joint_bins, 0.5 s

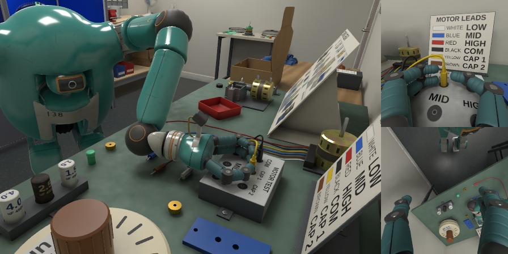R joints 160 63 -71 95 136 -115 -8, 355 -110 333, 0 0 -100, 0 100 0, 126, tips 0 -75 146, 12 74 147, -12 74 147. L joints 133 32 -132 78 -141 90 41, 751 227 62, 76 65 -3, 65 -76 -5, 19, tips 0 19 129, 12 -17 131, -12 -17 130. Torso joints 344. Base. Camera 1033 -115 338, -75 50 -44, 53 84 5

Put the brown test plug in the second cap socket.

128 128 128 128 128 128 128 255 128 128 128 128 128 128 128 128 128 129 128 129 131 129 131 129 37 128 128 128 128 128 128 128 129 128 128 128 128 128
